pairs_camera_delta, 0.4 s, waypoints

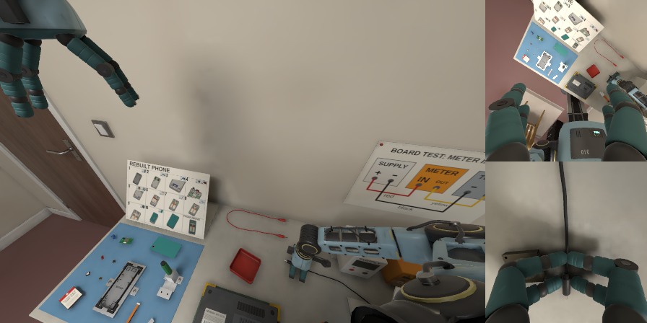R 216 423 649, 0 80 61, -38 56 -74, 0, tips 19 -6 109, 19 8 109, -19 13 109, -19 -13 109. L -256 -100 260, 0 79 61, 94 -20 27, 112, tips 19 66 131, 19 -66 131, -19 -66 131, -19 66 131. Base. Camera 1543, 0 -79 -61

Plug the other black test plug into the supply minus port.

R: position x=+1 y=+4 z=+2 rotation rx=-0.1 ry=-0.1 rz=+0.2 thumb thumb_x=+0 thumb_y=+9 thumb_z=-7 index index_x=+0 index_y=-14 index_z=-11 middle middle_x=+0 middle_y=-15 middle_z=-10 ring ring_x=+0 ring_y=+15 ring_z=-10 | L: position x=+1 y=+0 z=+1 rotation rx=-0.1 ry=+0.0 rz=+0.0 | base forward=+0 left=+0 turn_left=+0.0
